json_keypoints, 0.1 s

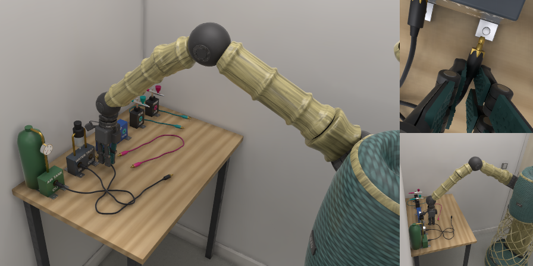R 866 -445 904, 4 10 -99, -37 -92 -10, 12. Base. Camera 478 685 1856, 4 -82 -57, -99 -11 9
{"arm": {"points": [861.3, -456.3, 1023.2, 871.9, -429.9, 905.5, 860.1, -459.7, 902.2]}, "base": [0.0, 0.0, 0.000]}

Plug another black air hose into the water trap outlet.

{"arm": {"points": [866.0, -454.3, 1023.7, 874.2, -433.6, 905.3, 866.9, -452.1, 903.3]}, "base": [0.1, 0.0, 0.000]}
